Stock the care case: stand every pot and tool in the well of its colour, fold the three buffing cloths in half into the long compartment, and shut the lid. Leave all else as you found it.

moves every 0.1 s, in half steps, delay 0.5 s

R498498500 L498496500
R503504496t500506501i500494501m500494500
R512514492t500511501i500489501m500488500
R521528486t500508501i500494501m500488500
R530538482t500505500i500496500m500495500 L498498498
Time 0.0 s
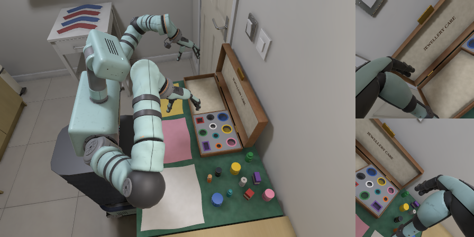C553 R495634358500600500599500513081t513490603i518589604m503590605e473611283 L503655456500600500401500487081t513510603i518411604m503410605e437638508

R535544479t500501500i500499500
R537548479t500511501i500492501m500498500
R537548479t500502500i500499500m500498500
R537548479t500506500i500497500m500498500
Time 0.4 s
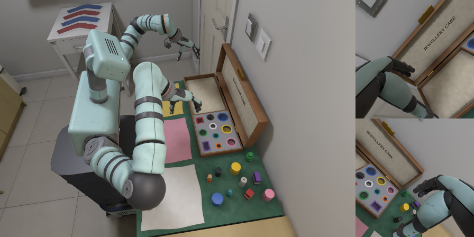C553 R497637357500600500599500513071t513497605i518580606m503581605e473612282 L503654456500600500401500487081t513510603i518411604m503410605e437638508

R535544479t501515499i500491500m500494500
R532540482500500498500t500501500i500501500m500499500
R525532487t500494500m500501500
R517522489i500505499m500503500
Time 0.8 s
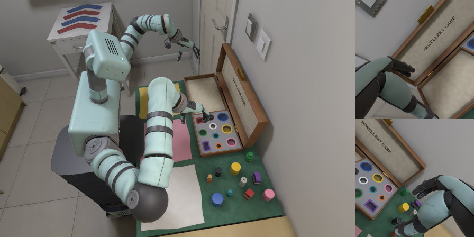C553 R506647353499600500599501513060t513504605i518576606m503577605e474619278 L503655456500600500401500487081t513510603i518411604m503410605e437638508

R508510493
hold
R498498500
hold
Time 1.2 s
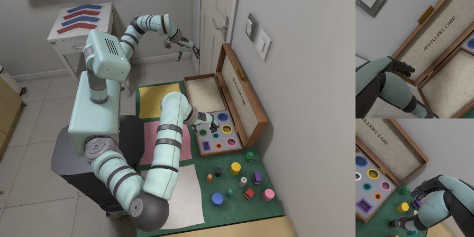C553 R514657349500600500599500513050t513511605i518573606m503574605e474625274 L503655456500600500401500487081t513510603i518411604m503410605e437638508

hold
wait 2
R496494499
hold
hold
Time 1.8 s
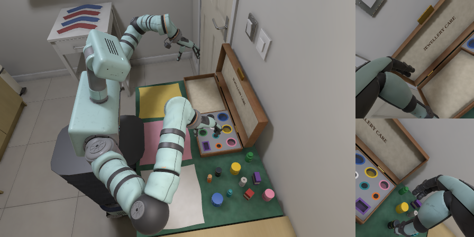C553 R516660348500600500599500513061t513503605i518576605m503576605e474627273 L503655456500600500401500487081t513510603i518411604m503410605e437638508

R500498498
R509506494
R519518490
R530530486
R541536482
